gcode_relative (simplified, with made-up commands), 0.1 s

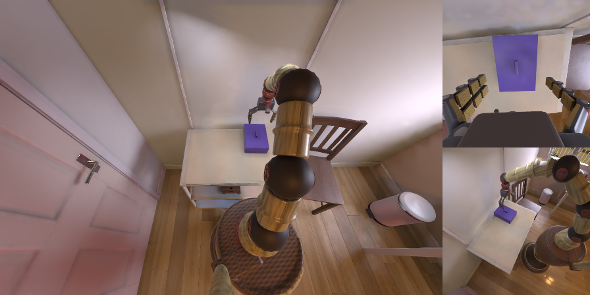R 595 -355 225, 0 0 -100, -41 -91 0, 132. Base. Camera 45 159 951, 52 -22 -83, -38 -92 0

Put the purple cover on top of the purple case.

M2
